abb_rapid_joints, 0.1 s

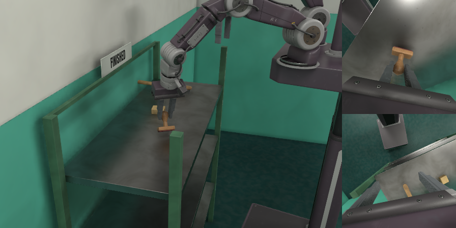R joints -29 25 89 0 66 29, 407 3 287, 0 0 -100, 0 100 0, 110. L joints 42 62 75 26 46 -106, 468 439 75, 22 -23 -95, 71 70 0, 29. Torso joints 829. Camera -58 1478 600, 40 -82 -41, -90 -44 2
T_ROB_R: MoveAbsJ [-28.6,24.9,89.3,0.0,65.8,28.7], vmax, fine, tool0;
T_ROB_R: g_MoveTo 110.0;
T_ROB_L: MoveAbsJ [41.5,61.6,74.6,26.1,45.8,-105.5], vmax, fine, tool0;
T_ROB_L: g_MoveTo 29.3;
Set_torso [829.3];

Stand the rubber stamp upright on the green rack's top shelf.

T_ROB_L: MoveAbsJ [45.6,65.3,69.7,36.7,51.9,-115.7], vmax, fine, tool0;
T_ROB_L: g_MoveTo 20.9;
